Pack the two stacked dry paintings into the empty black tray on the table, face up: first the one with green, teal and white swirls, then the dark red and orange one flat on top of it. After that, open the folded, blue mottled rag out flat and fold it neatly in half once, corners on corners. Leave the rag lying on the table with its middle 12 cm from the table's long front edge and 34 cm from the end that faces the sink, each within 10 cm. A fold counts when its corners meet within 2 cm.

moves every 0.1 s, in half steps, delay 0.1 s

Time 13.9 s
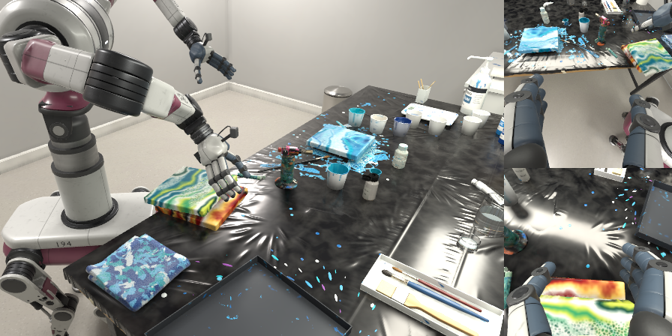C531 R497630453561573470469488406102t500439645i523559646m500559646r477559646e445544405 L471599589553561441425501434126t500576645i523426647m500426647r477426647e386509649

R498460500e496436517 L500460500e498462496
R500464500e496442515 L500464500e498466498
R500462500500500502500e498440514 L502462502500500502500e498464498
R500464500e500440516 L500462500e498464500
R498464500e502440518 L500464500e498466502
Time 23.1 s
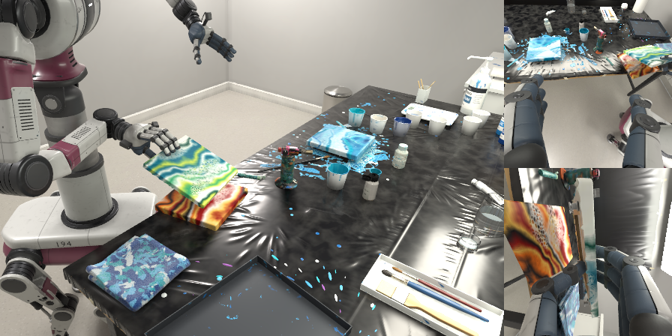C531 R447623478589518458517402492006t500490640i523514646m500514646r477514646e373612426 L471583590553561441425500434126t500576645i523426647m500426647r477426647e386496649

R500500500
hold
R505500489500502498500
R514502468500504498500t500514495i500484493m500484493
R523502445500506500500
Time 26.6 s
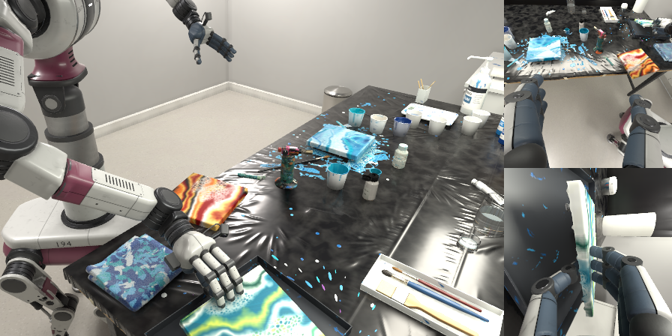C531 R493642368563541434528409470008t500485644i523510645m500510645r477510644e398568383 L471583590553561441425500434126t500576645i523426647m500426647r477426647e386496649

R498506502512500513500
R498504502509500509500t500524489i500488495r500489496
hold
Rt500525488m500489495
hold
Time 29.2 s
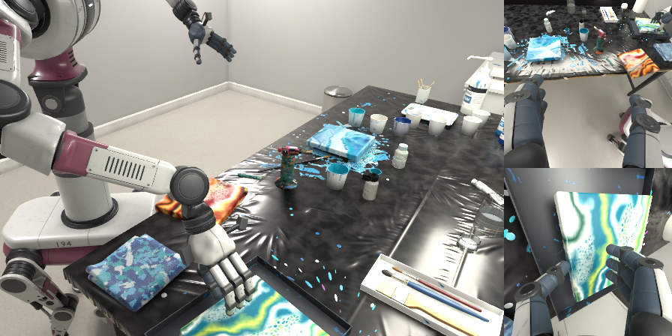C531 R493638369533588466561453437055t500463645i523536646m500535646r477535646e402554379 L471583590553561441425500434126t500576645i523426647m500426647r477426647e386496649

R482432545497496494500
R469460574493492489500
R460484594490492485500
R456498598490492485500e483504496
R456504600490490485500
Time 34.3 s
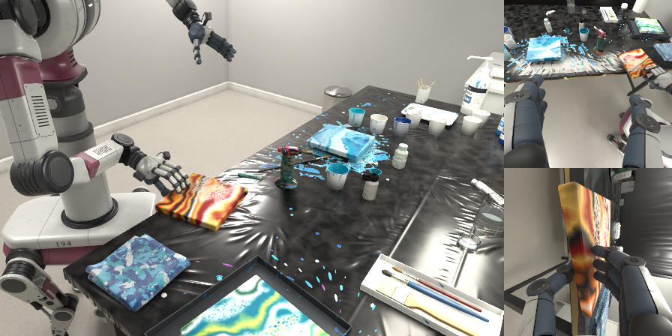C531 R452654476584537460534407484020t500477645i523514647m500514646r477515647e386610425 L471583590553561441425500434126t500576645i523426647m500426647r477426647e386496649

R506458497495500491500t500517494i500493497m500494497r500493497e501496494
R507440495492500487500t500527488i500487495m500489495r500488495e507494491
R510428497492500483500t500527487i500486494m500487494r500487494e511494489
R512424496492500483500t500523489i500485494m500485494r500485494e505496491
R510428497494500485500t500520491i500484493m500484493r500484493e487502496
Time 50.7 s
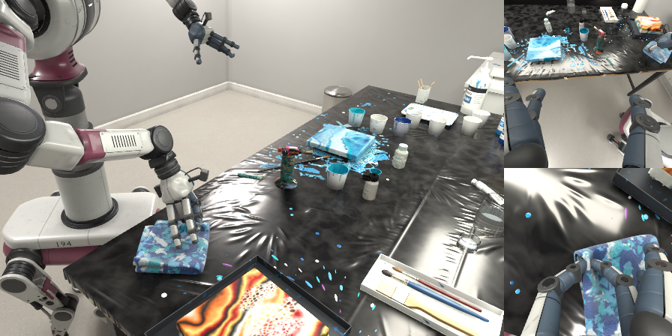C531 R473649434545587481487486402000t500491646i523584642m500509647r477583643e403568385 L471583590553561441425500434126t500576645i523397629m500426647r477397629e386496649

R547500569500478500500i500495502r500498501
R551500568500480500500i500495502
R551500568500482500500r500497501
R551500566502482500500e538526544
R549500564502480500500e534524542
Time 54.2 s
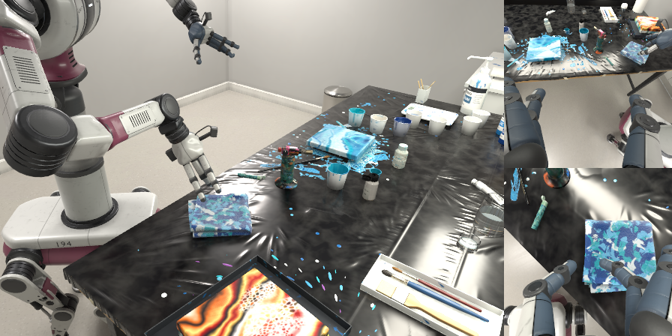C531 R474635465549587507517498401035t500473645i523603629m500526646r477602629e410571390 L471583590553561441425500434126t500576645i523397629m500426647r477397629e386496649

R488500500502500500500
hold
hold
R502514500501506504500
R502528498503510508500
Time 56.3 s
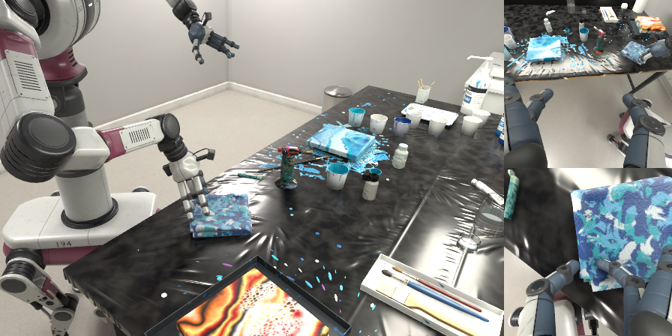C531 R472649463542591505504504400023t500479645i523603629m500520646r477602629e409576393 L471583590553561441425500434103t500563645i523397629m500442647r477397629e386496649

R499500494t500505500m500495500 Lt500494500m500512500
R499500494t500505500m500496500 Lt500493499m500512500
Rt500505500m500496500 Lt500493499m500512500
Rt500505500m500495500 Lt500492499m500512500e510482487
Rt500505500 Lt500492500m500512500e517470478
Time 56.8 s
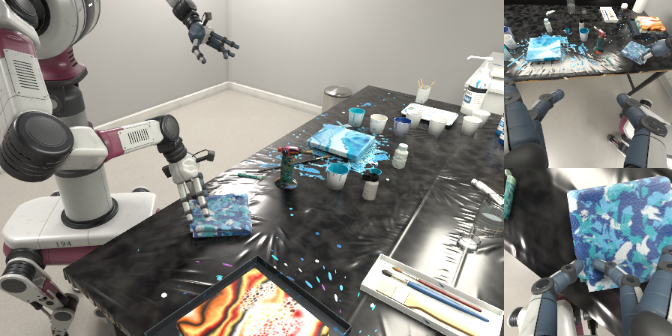C531 R472650462542591505504504400011t500485645i523603629m500514646r477602629e408576392 L471583590553561441425500434077t500553645i523397629m500459647r477397629e387494648

R502500500t500505500m500495500 Lt500491500m500512500e521470475
Rt500505500m500495500 Lt500490500m500511500e521470473
Rt500505500m500495500 Lt500490500m500505500e524468469
Rt500505500m500494500 L500502498500500502500t500490500m500505500e526470466
R499500496t500506499m500493499 L499508480502502502500t500488500e520490483
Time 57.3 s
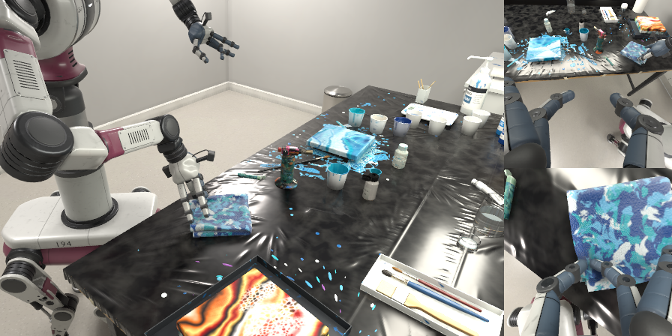C531 R472650462542591505504504400002t500490646i523603629m500510648r477602629e408576392 L471583590553561441425500434051t500541645i523397629m500473647r477397629e393486641

R499500494t500507499m500492499 L499516460502506502500t500488500
R501502494t500507497m500490496 L498526438502508502500t500498500m500504499
R501502494t500518491i500496504m500473486r500496504 L498534422504510501500t500490498i500502502m500517495r500502502
Rt500528483i500494505m500460472r500494505 L497538410506512501500t500495500i500501500m500499500r500501500
Rt500532480i500494505m500456467r500494505 L496538404506512503500t500489498i500502501m500510497r500502501
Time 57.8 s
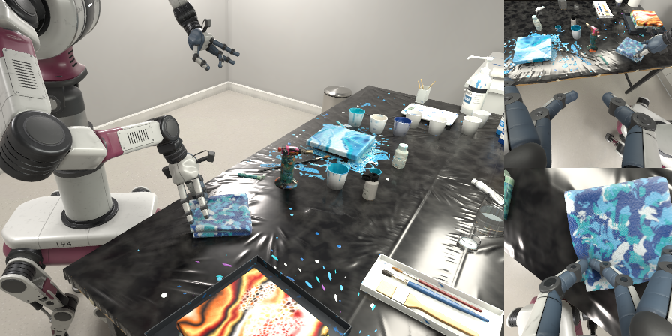C531 R472650460542591505504504400000t500491646i523601630m500509648r477601631e408575392 L471590575548564440421501439030t500530645i523398630m500483645r477398630e400496642

Ri500494505m500456467r500494505 L496540402504512503500t500498500i500499499m500491502r500499499
R500500500i500494505r500494505 L498540404504512501500i500496496r500496496
R502490500494500499500i500494505r500494505 L498540404504512501500t500502501i500496496r500496496
R504478498486500500500i500494504r500493505 L496540404506514501500i500496496r500496496
R506472497486498498500i500496503 L496540402506514501500
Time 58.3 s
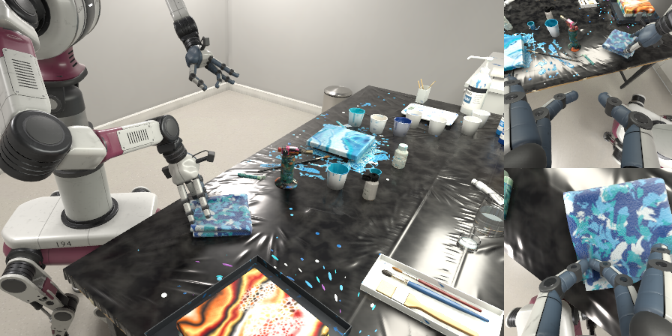C531 R472648460542591502504501400000t500492646i523592638m500508648r477593637e409575392 L469601549539569438414502448032t500526644i523401632m500476646r477401632e414518640

R506470497488494498500i500497502 L498542402504512503500i500496496r500496496
R506474499489486495500i500497502r500497502 L496542402504512503500e563548438
R506478499493480493500i500499501 L496542402506514501500e560544430
R506482497495478493500i500499500 L496542402506514501500
R506480497497476492500e490484485 L496540402504512503500i500496496r500496496
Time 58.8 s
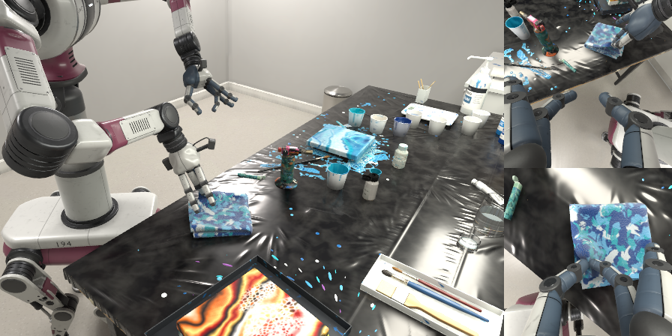C531 R473641459546589498514491401000t500492646i523589640m500508648r477588641e411571391 L468612523529573438408502460034t500526645i523401633m500475646r477401633e431529621

R507480495497476492500 L496542402504512503500
R511480491497478494500i500503498 L496542404506514501500
R524480479497482494500 L496542404506514501500i500496496r500496496e537514392
R534480465498488496500 L496540404506514503500e530510385
R541480455 L496540402506514503500e521502380
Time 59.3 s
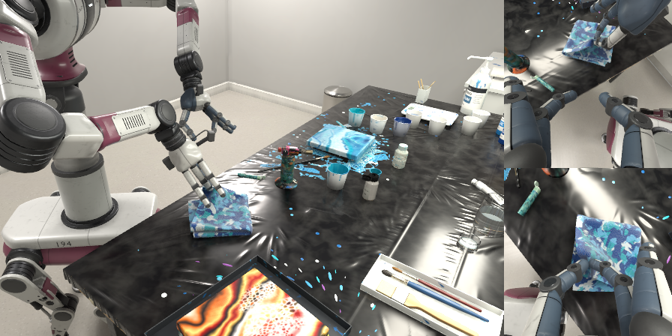C531 R478636456551586505532486406000t500492646i523585643m500508648r477587641e409565386 L467623497519577439404501472034t500526645i523402633m500475646r477402633e442533592

R542482452 L496542404506514503500i500496496r500496496e512506375
R539486457 L497540412506512501500e503508381
R530490468 L498534422504510501500
R518492482 L498524440504508501500
L499518458502506502500i500496496r500496496
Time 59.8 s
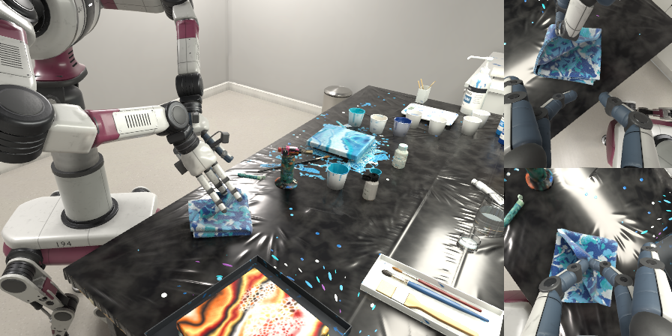C531 R487632446551586505533486407000t500492646i523585642m500508648r477587641e408560384 L465634473510581442401500483034t500526645i523402633m500475646r477402633e443538566

L499510478
hold
Li500493494r500493494
L500500500
Li500496496r500496496
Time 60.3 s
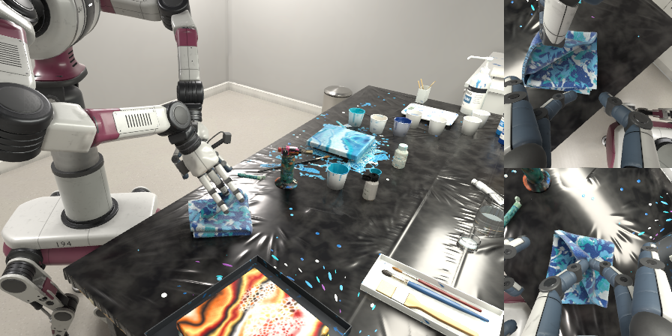C531 R487632445551586505533486407000t500492646i523585642m500508648r477587641e408560384 L465635469508581442401499485034t500526645i523400632m500475646r477400632e442541564

Le500516512
Le498540529
Li500497497r500497497e494558535
Li500496496r500496496e488564536
Li500496496r500496496e484570532
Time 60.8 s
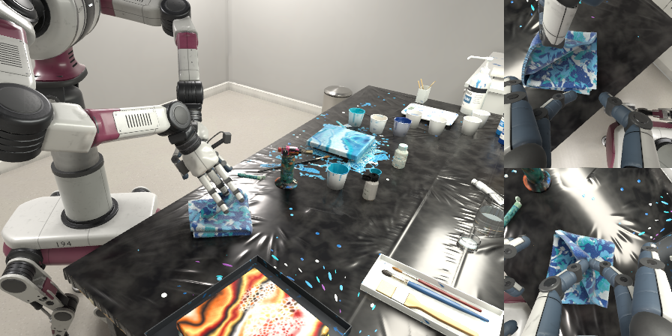C531 R487632446551586505533486407000t500492646i523586642m500508648r477587641e408560384 L465635469508581442401499485034t500526645i523401632m500475646r477401632e441551571

Li500496496r500496496e481570525
L501512490500498500500i500496496r500496496e482556502
L499524474500496502500i500496496r500496496e485538476
L495536460501494504500
L492544455501494506500
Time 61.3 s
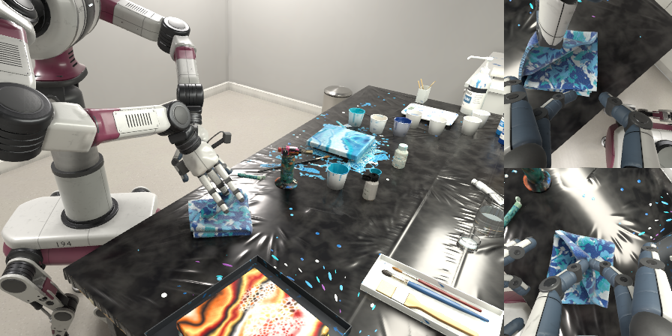C531 R487632445551586505533486407000t500492646i523586642m500508648r477587641e408560384 L465639466508581442401498483034t500526645i523401633m500475646r477401633e436565569

L493544461501494506500
L497538474i500496496r500496496
L500534486
L499530494e484526486
L500520500e487520496
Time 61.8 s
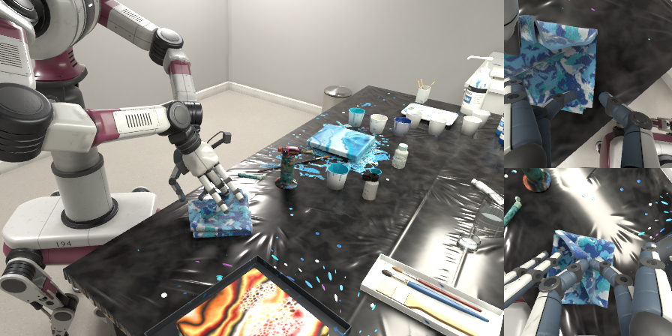C531 R487632445551586505533486407000t500492646i523586642m500508648r477587641e408560384 L464649458507582443402495480034t500526645i523402633m500475646r477402633e432571559

Li500496496r500496496e494510499
hold
hold
L502500500t500495500m500504500
L506502501
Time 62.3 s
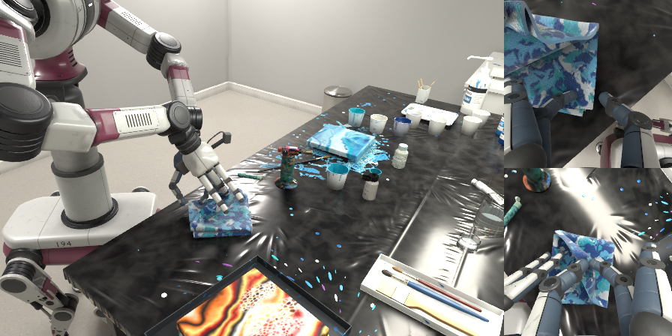C531 R487632445551586505533486407000t500492646i523586642m500508648r477587641e408560384 L464651458508582443402495480033t500526645i523402633m500476646r477402633e431573559

L506502501t500495500m500504500
L506500501t500495500m500504500
L506500501t500495500m500504500
L508500501t500495500m500504500
L506502501t500495500m500504500
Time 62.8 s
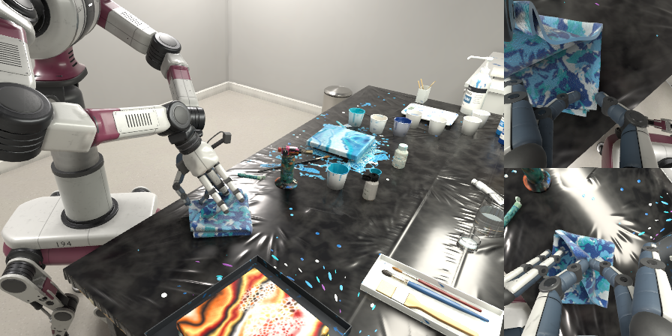C531 R487632445551586505533486407000t500492646i523586642m500508648r477587641e408560384 L465651459508582443402495480019t500519645i523402633m500482646r477402633e431573559

L506502501t500495500m500504500
L506500501t500495500m500504500
L506500501t500495500m500504500
L508500501t500495500m500504501
L506502501t500495500m500504501
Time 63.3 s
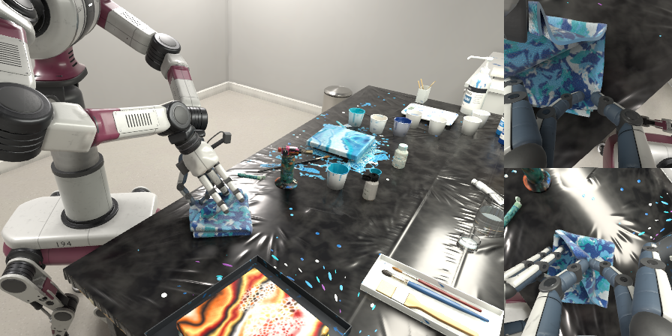C531 R487632445551586505533486407000t500492646i523586642m500508648r477587641e408560384 L467651459508582443402495480007t500512645i523402633m500488646r477402633e430573558

Lt500495500m500504500
L502500502t500495500m500505500
Lt500495500m500506500
Lt500495500
R503494496 L498492500t500494499m500506499
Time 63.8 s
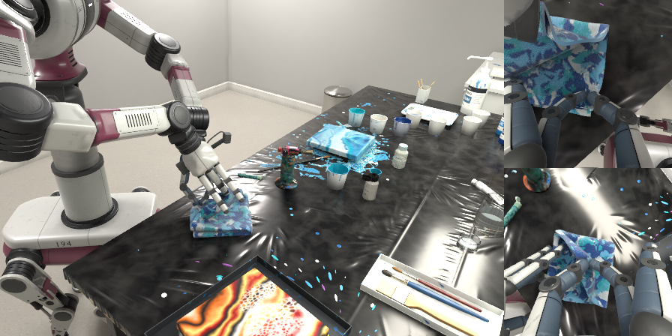C531 R487632445551586505533486407000t500492646i523586642m500508648r477587641e408560384 L468651459508582443402495480000t500508646i523402633m500492648r477402633e430573558

R505486491 L496482502t500494499m500508499
R506480487 L496474502t500488494i500497497m500518491r500497497
R508478487 L496470502t500478487i500499500m500534478r500499500
R508478487 L496470502t500470480i500503502m500544465r500503502
R506480487 L495474505i500505504m500543466r500505504
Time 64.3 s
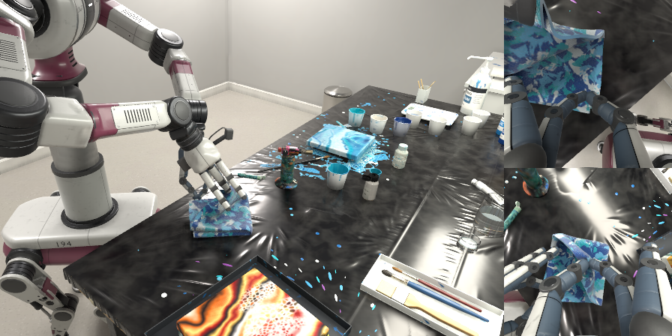C531 R489627442551586505533486407000t500492646i523586642m500508648r477587641e408557382 L467645460508582443402495480000t500504645i523403634m500494648r477403634e433569562

R505484489 L496480502t500501500i500506505m500502499r500506505
R505488493 L496486502i500502501r500502501
R503494496 L498492500i500495496m500503498r500495496
L500496500t500492496i500498498m500516492r500498498
Lt500490495i500507504m500518491r500507504
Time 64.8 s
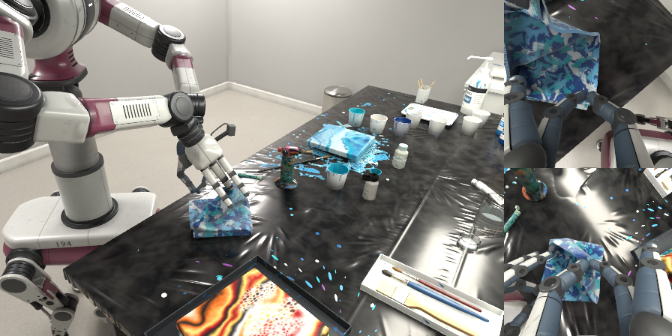C531 R490624441551586505533486407000t500492646i523586642m500508648r477587641e407555382 L466641460508582443402495480000t500506645i523404635m500493648r477404635e435567563

Li500507505m500517492r500507505
Lt500495497i500507504m500510495r500507504
Lt500499499i500507504m500505498r500507504
Li500503501r500503501
Li500498499m500506497r500498499
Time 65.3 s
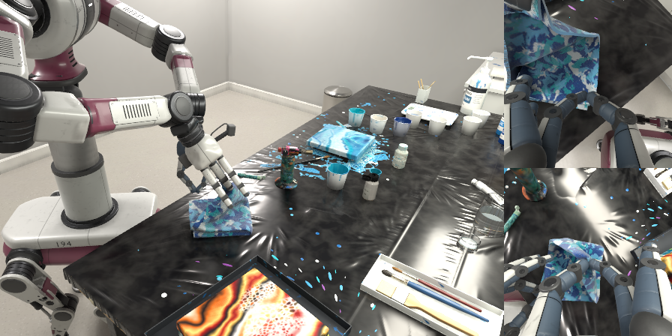C531 R490625441551586505533486407000t500492646i523586642m500508648r477587641e407555382 L466641460508582443402495480000t500507645i523415642m500493648r477415642e435567563

Lt500497498i500495497r500495497
L500502500t500498498i500495497m500504497r500495497
L496508497t500506500i500493495m500496499r500493495
L493514495t500517500i500489492m500485500r500489492
L493516493t500521500i500489492m500480500r500489492
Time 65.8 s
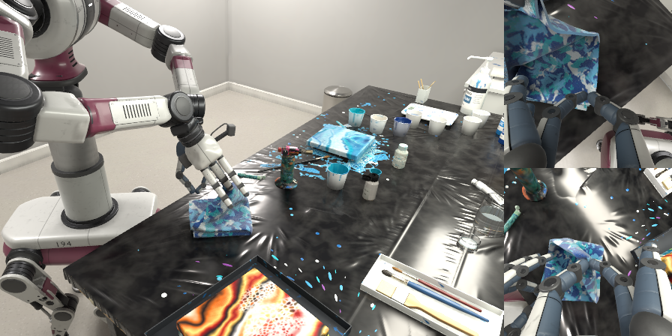C531 R490625441551586505533486407000t500492646i523586642m500508648r477587641e407555382 L465643460508582443402495480004t500512644i523406636m500490646r477406636e434568563

L493518495502500498500t500517500
L493518495t500510500i500495496m500491500r500495496
L493516495t500504500
L498516496
L500516498
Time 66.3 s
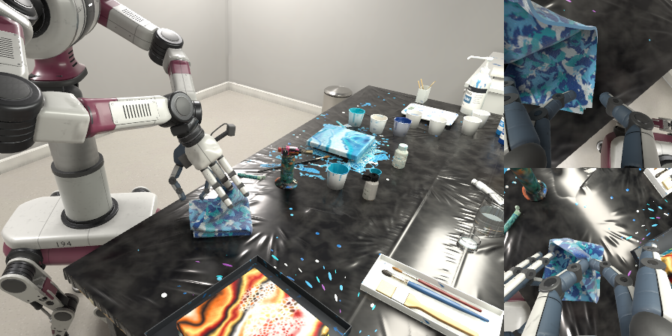C531 R490625441551586505533486407000t500492646i523587642m500508648r477587641e407555382 L464647458508582444402496480036t500528645i523397629m500474647r477397629e433570560

L500516500
L498514500t500499500m500501500
L500514500
L500514500
hold
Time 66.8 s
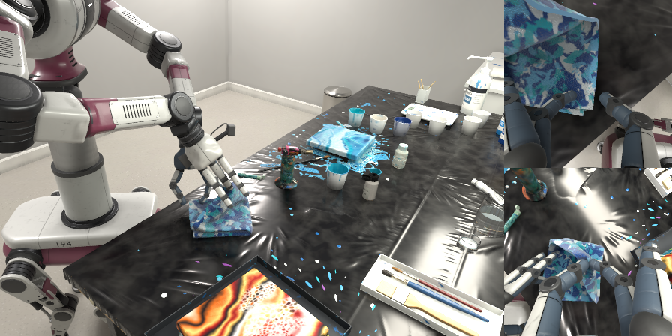C531 R490625441551586505533486407000t500492646i523587642m500508648r477587641e407555382 L464651458508582444402496480035t500527645i523397629m500475647r477397629e431572559

hold
hold
L502500500t500496501m500506500
L506502499t500496500
L506502501t500495500
L506502501t500495500m500506500
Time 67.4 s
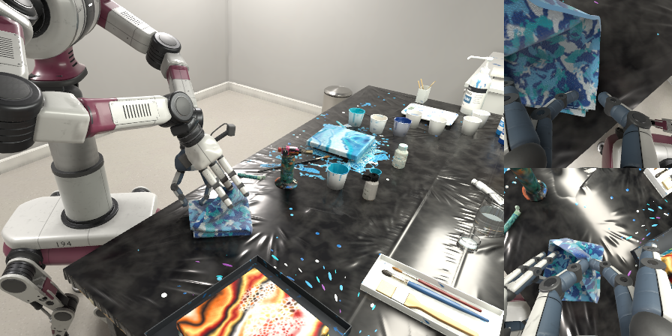C531 R490625441551586505533486407000t500492646i523587642m500508648r477587641e407555382 L465652458508582444402496480027t500524645i523397629m500479647r477397629e431572558

L506500501t500495500m500506500
L506500501t500495500
L506500501t500495500m500506500
L506502501t500495500m500506500
L506502501t500495500m500506500
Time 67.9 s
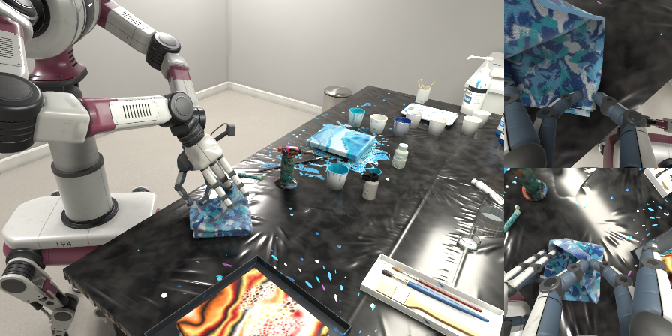C531 R490625441551586505533486407000t500492646i523587642m500508648r477587641e407555382 L466652459508582444402496480013t500517645i523397629m500487647r477397629e431572558

L506502501t500495500m500506500
L506502501t500495500m500506499
L506502501t500495500m500507499
Lt500495500m500507499
Lt500494499
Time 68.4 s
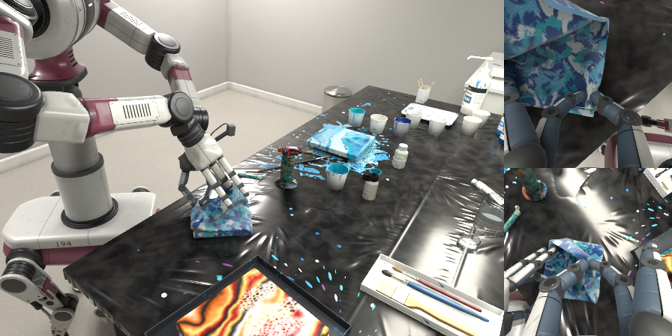C531 R490624441551586505533486407000t500492646i523587642m500508648r477587641e407555382 L468652459508582444402496480004t500513646i523397629m500492648r477397629e430573557

Lt500498499m500503499
L502500500t500487494i500502502m500519490r500502502
L500492502t500476488i500505504m500534479r500505504
L498482502t500469482i500506505m500543468r500506505
L496474502i500506505m500542468r500506505
L494470503i500506505r500506505
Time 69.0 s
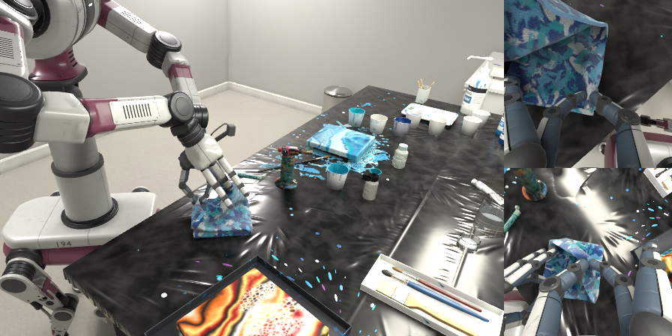C531 R490625441551586505533486407000t500492646i523587642m500508648r477587641e407555382 L468649459509582444402496480001t500511645i523403634m500493647r477403634e432571559

L494472503i500506505r500506505
L495474505i500507505r500507505
L496478502
L498484502
L500490500i500503502r500503502
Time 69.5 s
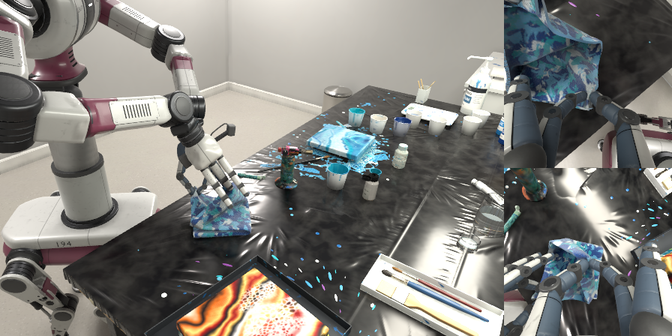C531 R490625441551586505533486407000t500492646i523587642m500508648r477587641e407555382 L466642460509582444402496480001t500511645i523411640m500493647r477411640e435567563

Li500503502r500503502
hold
hold
R504490487504504498500 L490482499498504498500
R511478474508510497500 L482460498496508499500
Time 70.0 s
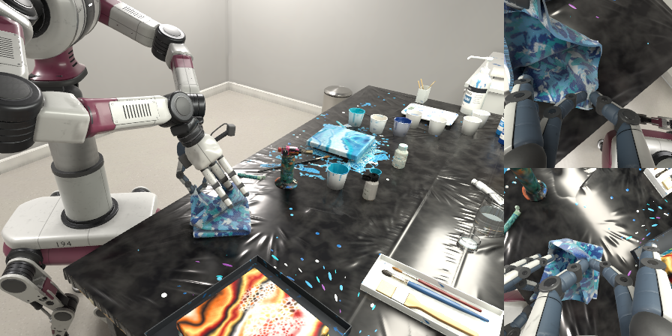C531 R490624440552585505532487406000t500492646i523587642m500508648r477587641e407554381 L466641460508582443402497481001t500511645i523414642m500493647r477414642e435566563

R517466460510514497500 L473438497494512497500e514478530
R522458451514518496500 L467422494494516497500
R521450441515522494500 L463414495494520497500
R516444437515524494500 L459408491492520497500
R506440437511524493500 L458408483490516497500
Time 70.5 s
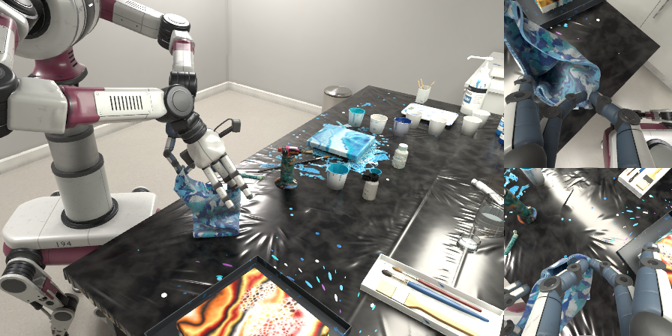C531 R495612426556583506515497401000t500492646i523587642m500508648r477587641e400545376 L457620459502578437400499495001t500511645i523414642m500493647r477414642e439557571

R494438440505524491500 L456410473488512500500
R481438442501524490500 L455416465486506500500e506478497
R473438445499524490500 L454420457486502500500e503484492
R469438447499524492500 L456420455484500500500
R469438447499524492500 L456420453484500502500
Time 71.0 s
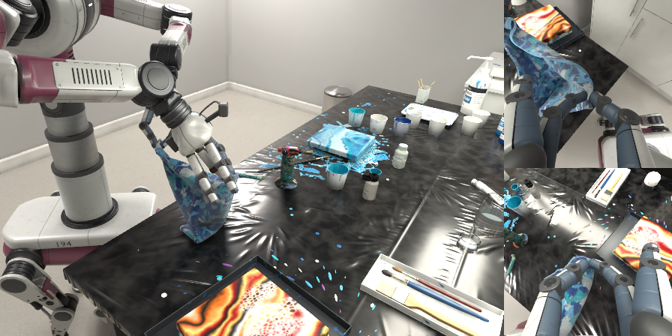C531 R490596411563577495492499400000t500492646i523587642m500508648r477587641e388533372 L445597449500570428400500500001t500511645i523414642m500493647r477414642e441550570

R469438447499524492500 L456420453484500502500m500542469
R471440449499524492500e453450496 L456422455486502500500
R474448453499522492500 L460428459486502500500
R479458462499518494500 L465436464488500500500
R484466472499512496500 L474452473490500499500e498496482
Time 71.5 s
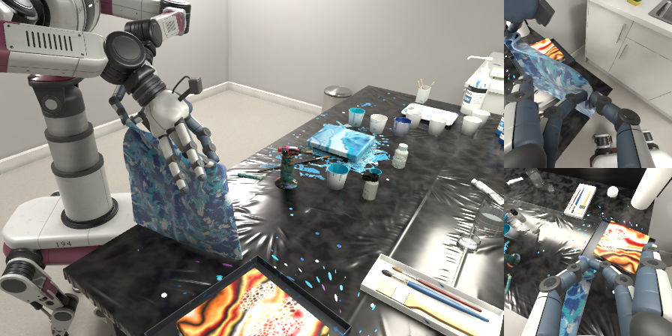C531 R483581398566573481472500404000t500492646i523587642m500508648r477587641e377521371 L434578438499560420400500500001t500511645i523414642m500493647r477414642e442544563

R489476479500508498500 L482468482492500501500
R495488489 L491484491
R498498496500502500500 L498494496
R500500500
hold
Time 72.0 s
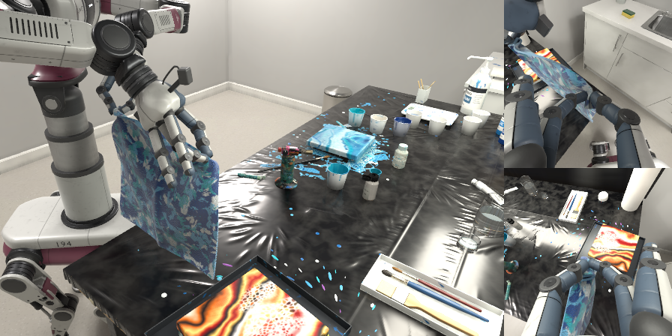C531 R481578395566572478468500405000t500492646i523587642m500508648r477587641e374519371 L432573435499558418400499500001t500511645i523414642m500493647r477414642e441544561

hold
hold
hold
hold
hold
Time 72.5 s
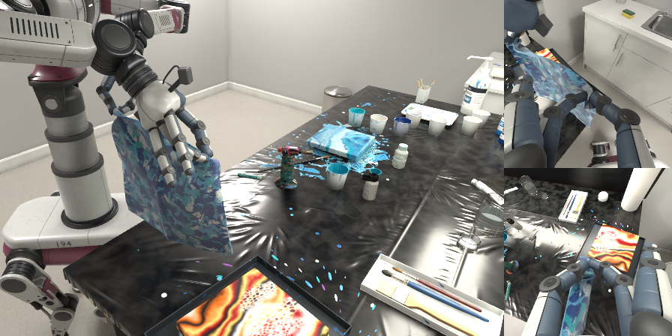C531 R481578395566572478469500405000t500492646i523587642m500508648r477587641e374519371 L432573435499558418400499500001t500511645i523414642m500493647r477414642e441544562

hold
hold
hold
hold
hold
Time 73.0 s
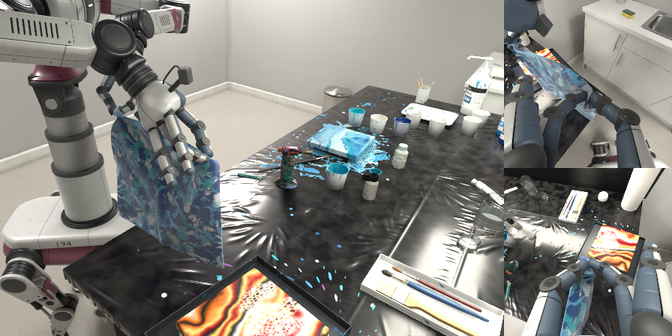C531 R481578395566572478469500405000t500492646i523587642m500508648r477587641e374519371 L432573435499558418400499500001t500511645i523414642m500493647r477414642e441544562

hold
hold
hold
hold
hold
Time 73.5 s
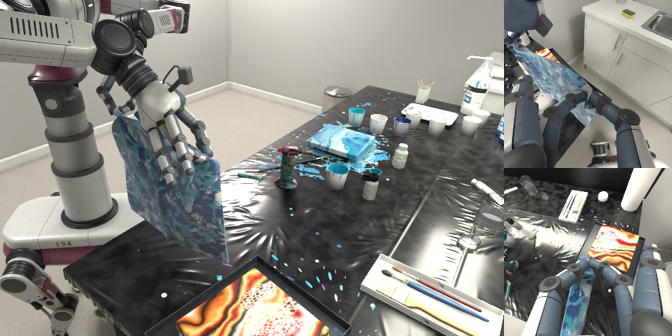C531 R481578395566572478469500405000t500492646i523587642m500508648r477587641e374519371 L432573435499558418400499500001t500511645i523414642m500493647r477414642e441544562

hold
hold
hold
hold
hold
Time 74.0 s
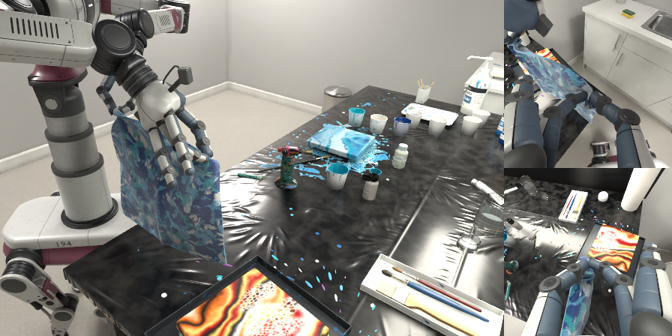C531 R481578395566572478469500405000t500492646i523587642m500508648r477587641e374519371 L432573435499558418400499500001t500511645i523414642m500493647r477414642e441544562

hold
hold
hold
hold
hold
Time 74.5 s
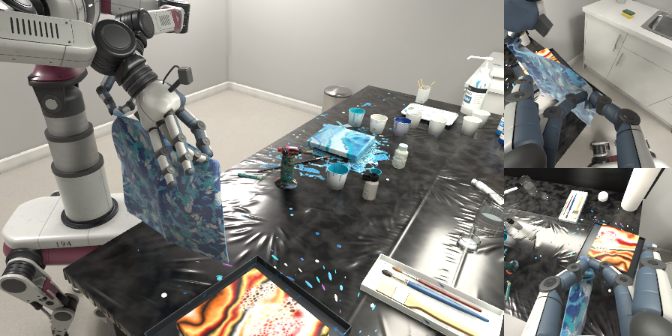C531 R481578395566572478469500405000t500492646i523587642m500508648r477587641e374519371 L432573435499558418400499500001t500511645i523414642m500493647r477414642e441544562

hold
hold
hold
hold
hold
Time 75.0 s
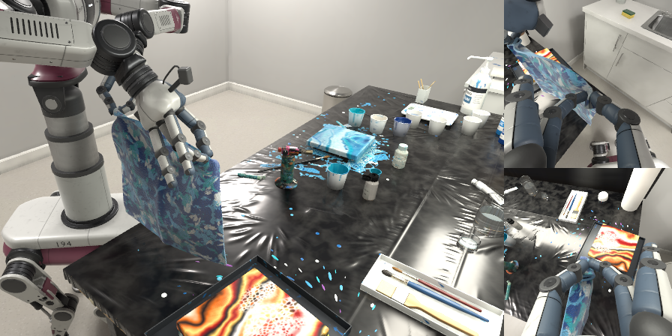C531 R481578395566572478469500405000t500492646i523587642m500508648r477587641e374519371 L432573435499558418400499500001t500511645i523414642m500493647r477414642e441544562

hold
hold
hold
hold
hold
